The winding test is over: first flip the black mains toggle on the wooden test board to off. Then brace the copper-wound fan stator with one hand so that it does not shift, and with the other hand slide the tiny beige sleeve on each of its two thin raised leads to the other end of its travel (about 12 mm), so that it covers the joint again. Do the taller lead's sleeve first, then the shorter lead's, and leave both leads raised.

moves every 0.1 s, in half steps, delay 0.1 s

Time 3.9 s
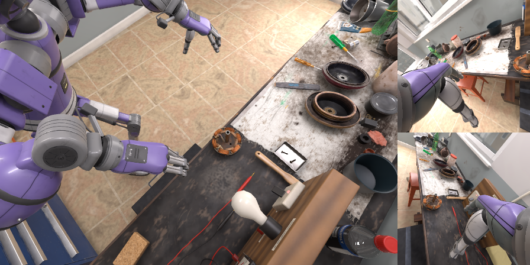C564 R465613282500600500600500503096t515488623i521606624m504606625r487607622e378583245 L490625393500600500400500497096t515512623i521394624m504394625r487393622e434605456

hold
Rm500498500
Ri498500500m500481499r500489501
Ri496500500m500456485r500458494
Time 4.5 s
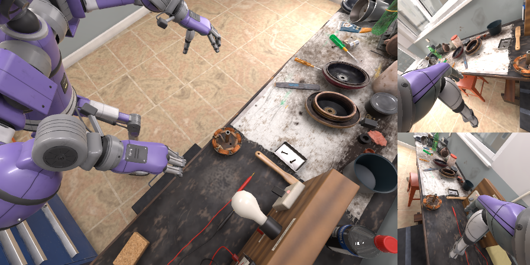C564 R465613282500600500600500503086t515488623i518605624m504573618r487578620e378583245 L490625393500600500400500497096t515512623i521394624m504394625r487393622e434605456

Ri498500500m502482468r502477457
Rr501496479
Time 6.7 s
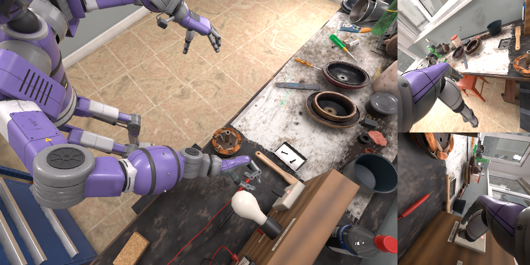C564 R532654276566540436570499572006t515531624i516561624m506544574r490540565e427585270 L490625393500600500400500497096t515512623i521394624m504394625r487393622e434605455

R542494463497498497500
R523474478
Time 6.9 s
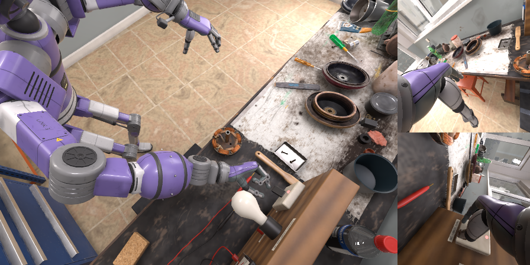C564 R538655272567538437569500573011t515529625i515565625m506544575r490540566e430590272 L490625393500600500400500497096t515512623i521394624m504394625r487393622e434605456

R507458492
R499456498
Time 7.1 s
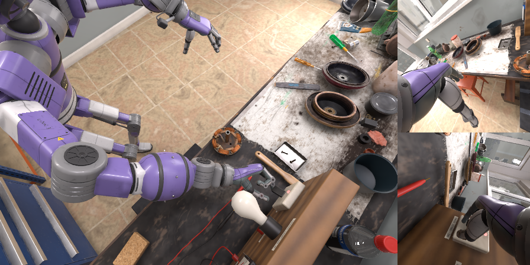C564 R539652270568538437568500573011t515528625i515565625m506544575r490540566e430591273 L490625393500600500400500497096t515512623i521394624m504394625r487393622e434605455

R501462497
R499484498
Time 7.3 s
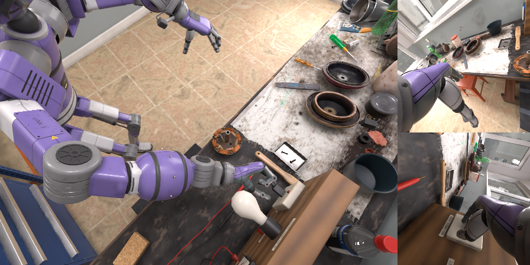C564 R539647270568537437568500573011t515528625i515565625m506544575r490540566e429587272 L490625393500600500400500497096t515512623i521394624m504394625r487393622e434605456

R500496500
hold
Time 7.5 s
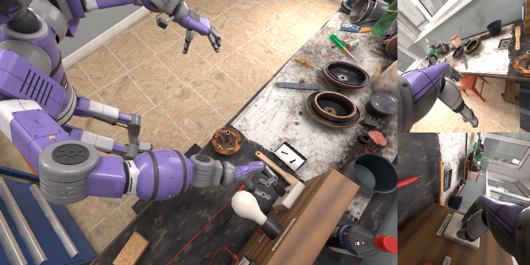C564 R539647270568537437568500573011t515528625i515565625m506544575r490540566e429586272 L490625393500600500400500497096t515512623i521394624m504394625r487393622e434605456

Rt500502499 Lm500501500r500501500
R488498512t500504499i500499500 L504506480502510499500t500494501i500506501m500506500r500506500
R469492532500498500500t501508498i501495499m500500498r500500498 L514516449506526495500t500489501i500511501m500512500r500512500
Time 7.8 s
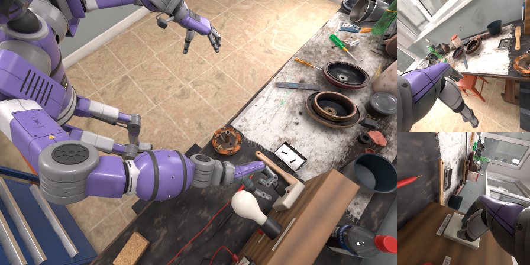C564 R539646270568537437568500573011t515529625i515565625m506544575r490540566e429586272 L490625393500600500400500497096t515512623i521394624m504394625r487393622e434605455

R454490548501492502500t500500501i500499500m500500499r500500499 L520526425509540491500t500488501i500512501m500512500r500512500
R447494556500484504500t500501500i500498500 L521530413509546491500t500487500i500512500m500512500r500512500
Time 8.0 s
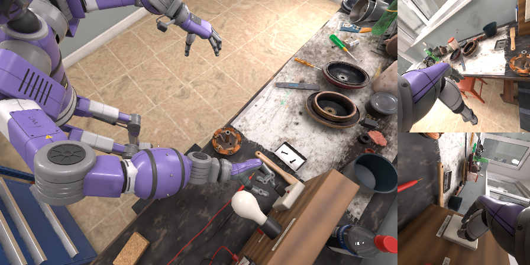C564 R536646273568537437568500573007t515532624i516563625m506544574r490540566e428584271 L492627388501600502400501506091t515506624i521401625m504400625r488399622e435606453

R445500561501476506500t500505499i500495499m500500498r500500499 L523530412509546491500t500488500i500511500m500512500r500512500
R446506565502466508500t500498500i500500501m500500501r500500501 L525532411509548491500t500488500i500511500m500512500r500512500
